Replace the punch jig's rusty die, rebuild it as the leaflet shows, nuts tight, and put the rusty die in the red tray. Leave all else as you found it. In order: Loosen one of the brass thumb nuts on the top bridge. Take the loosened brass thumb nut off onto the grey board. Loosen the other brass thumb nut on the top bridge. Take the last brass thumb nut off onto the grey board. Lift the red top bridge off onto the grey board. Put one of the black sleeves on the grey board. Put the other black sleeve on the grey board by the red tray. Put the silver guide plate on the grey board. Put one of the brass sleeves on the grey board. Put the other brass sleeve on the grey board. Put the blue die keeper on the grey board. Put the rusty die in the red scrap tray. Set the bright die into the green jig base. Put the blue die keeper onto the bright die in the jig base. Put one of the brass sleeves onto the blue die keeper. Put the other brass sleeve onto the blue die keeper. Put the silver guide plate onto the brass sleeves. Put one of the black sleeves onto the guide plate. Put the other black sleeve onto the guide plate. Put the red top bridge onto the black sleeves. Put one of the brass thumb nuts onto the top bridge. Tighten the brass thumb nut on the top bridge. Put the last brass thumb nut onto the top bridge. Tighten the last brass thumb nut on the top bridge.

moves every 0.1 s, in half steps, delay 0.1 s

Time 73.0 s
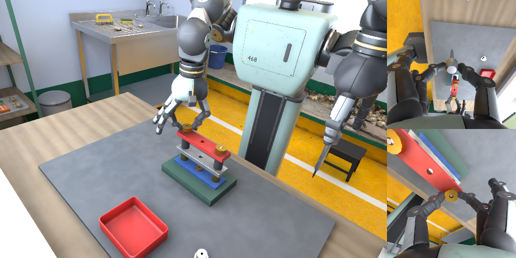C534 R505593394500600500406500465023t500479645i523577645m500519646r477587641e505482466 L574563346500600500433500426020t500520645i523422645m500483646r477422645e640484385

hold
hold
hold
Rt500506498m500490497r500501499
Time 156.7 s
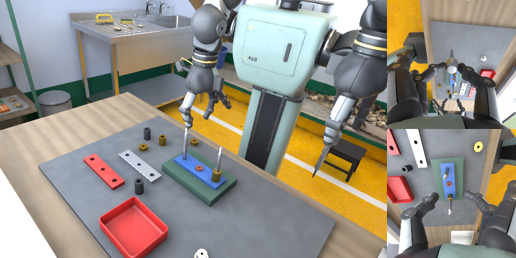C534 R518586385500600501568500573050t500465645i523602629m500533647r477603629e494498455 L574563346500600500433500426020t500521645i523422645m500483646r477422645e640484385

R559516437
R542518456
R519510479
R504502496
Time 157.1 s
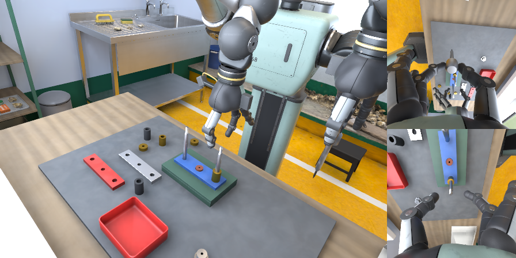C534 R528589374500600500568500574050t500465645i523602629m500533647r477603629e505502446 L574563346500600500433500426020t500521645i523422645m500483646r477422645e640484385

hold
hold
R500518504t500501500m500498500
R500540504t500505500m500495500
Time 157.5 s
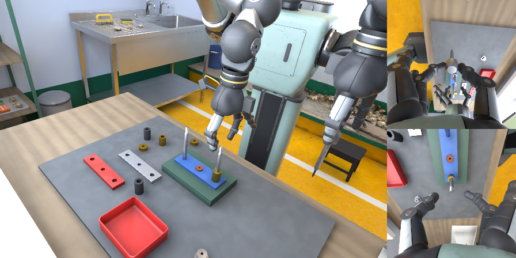C534 R528591374500600500568500574050t500465645i523602629m500533647r477603629e505503446 L574563346500600500433500426020t500521645i523422645m500483646r477422645e640484385

R500562504e491530484
R498574502m500495500e491538482
R500576504t500505500m500495500e491542480
R500568504t500505500m500495500
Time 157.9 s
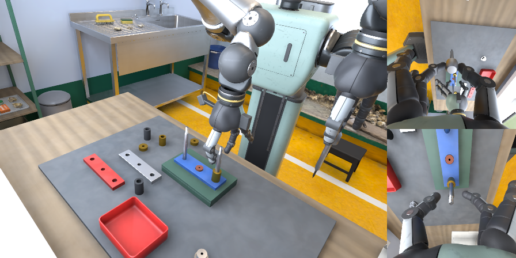C534 R527604374500600500568500573041t500469645i523602629m500528647r477603629e502511442 L574563346500600500433500426020t500521645i523422645m500483646r477422645e640484385

R500550504m500495500
R500534504t500505500m500495500
R500514504t500505500m500495500
Rm500495500
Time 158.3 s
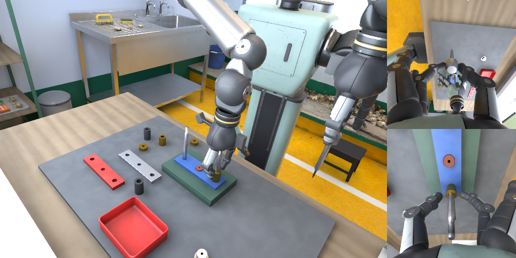C534 R527614374500600500568500573030t500474645i523602629m500522647r477603629e501515440 L574563346500600500433500426020t500521645i523422645m500483646r477422645e640484385

Rt500504500m500495500
R500498502t500504500m500495500 Lt500487495m500518493
Rt500504500m500495500
Rt500502500m500500499
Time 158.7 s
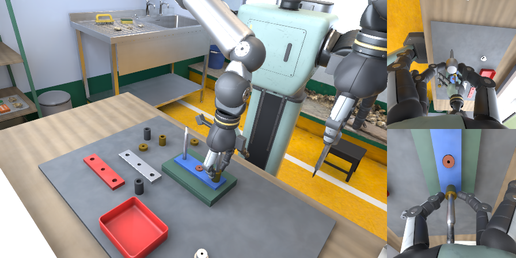C534 R527614374500600500568500573022t500478645i523602629m500518647r477603629e501515440 L574563346500600500433500426020t500521645i523422645m500483646r477422645e640484385

Rt500502499i500499501m500494498
Rt500505498i500495504m500489496r500497503
R500494504t500508497i500494505m500485495r500493506
R500476504i500494505m500487495r500492506
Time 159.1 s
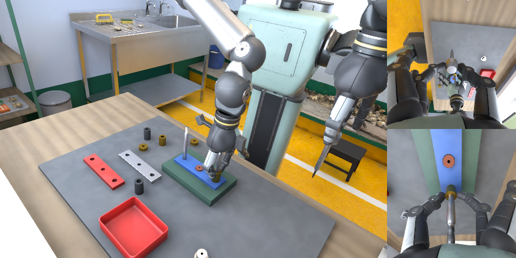C534 R528613374500600500568500573019t500479645i523598633m500516646r477599633e501515440 L574563346500600500433500426020t500520644i523422645m500482646r477422645e640484385

R498452502t500508497i500494505m500487495r500493506
R498422502i500494505r500494505
R498400504i500493505r500493504
R498392502i500493504
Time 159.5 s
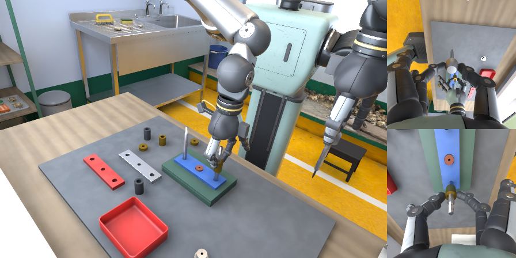C534 R528599374500600500568500574019t500479644i523592638m500516646r477592638e503507444 L574563346500600500433500426020t500520644i523422645m500482646r477422645e640484385

R498400502
R494418506t500508498i500495503r500502499
R485442515i500493504
R462454534e484468533
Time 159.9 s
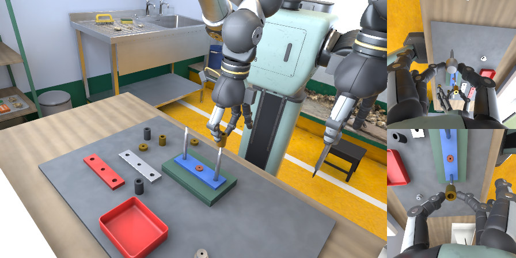C534 R526582375500600500568500573019t500479645i523585642m500516646r477586642e506498448 L574563346500600500433500426020t500520644i523422645m500482646r477422645e640484385

R439460553
R424472568
R418484573e437478564
R418504573e439486561
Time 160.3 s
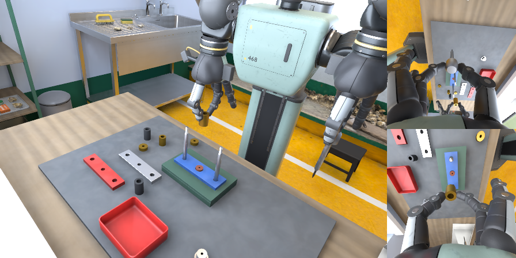C534 R509576390500600499568500573019t500479645i523581644m500516646r477589640e493492462 L574563346500600500433500426020t500520644i523422645m500482646r477422645e640484385

R422522570e437500558
R427544564
R435562556
R446580547
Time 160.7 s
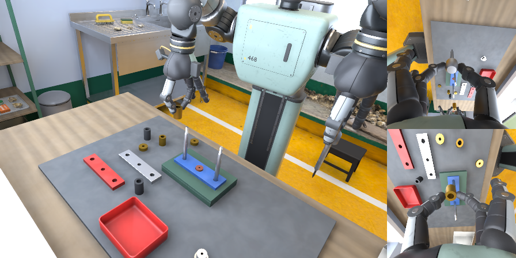C534 R495585401500600500568500574019t500479645i523581644m500516646r477589640e479494474 L574563346500600500433500426020t500520644i523422645m500482646r477422645e640484385

R458590538
R473596527
R481604521e471550488
R489600513e481550479
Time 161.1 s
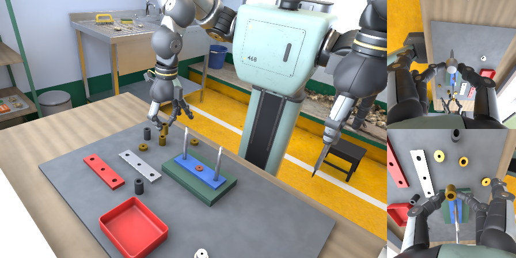C534 R488606407500600500568500573019t500479645i523581644m500516646r477589640e470505474 L574563346500600500433500426020t500520644i523422645m500482646r477422645e640484385

R494596508e485552475
R498572504e489542479
R500542504e495526486
R502516504
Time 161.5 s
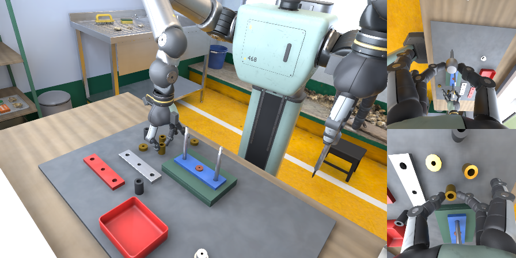C534 R487623408500600500568500573019t500479645i523581644m500516646r477589640e468513471 L574563346500600500433500426020t500520644i523422645m500482646r477422645e640484385

hold
R500498502
hold
hold
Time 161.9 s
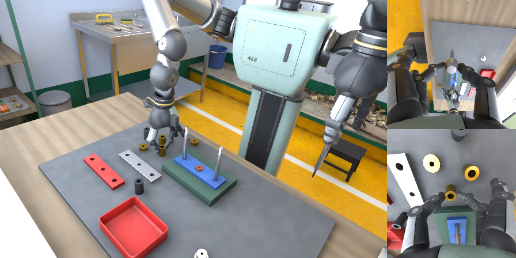C534 R487623408500600500568500573019t500479645i523581644m500516646r477589640e468514470 L574563346500600500433500426020t500520644i523422645m500482646r477422645e640485385

hold
R500500502t500504499m500494498
R500500502500502500500t500499500m500499500
Rm500501500
Rt500499500e492516498
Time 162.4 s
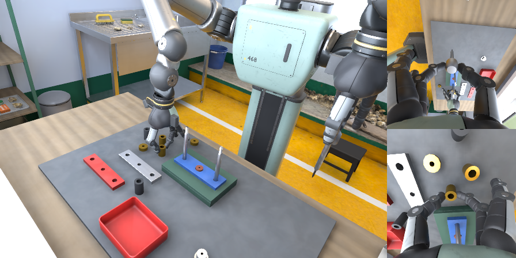C534 R487623408500600500569500573021t500478645i523581644m500517647r477589640e468514470 L574563346500600500433500426020t500520644i523422645m500482646r477422645e640485385

Rt500499500m500501500
R500494502t500498500e492512502
R502468502500498500500t500495500i500501499m500505500r500501499
R504440502t500492500i500511493m500510500r500507495
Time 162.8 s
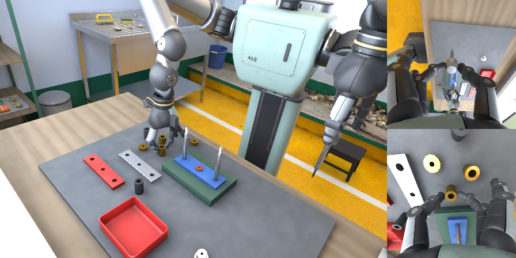C534 R487622408500600500568500573024t500477645i523581644m500519647r477589640e466515472 L574563346500600500433500426020t500520644i523422645m500482646r477422645e640484385

R508412498t500494500i500514492m500509500r500509493
R516396491i500513492m500505500r500508494
R525396481t500499500i500512491m500502500r500504497
R538404470i500506495r500504497e551442483
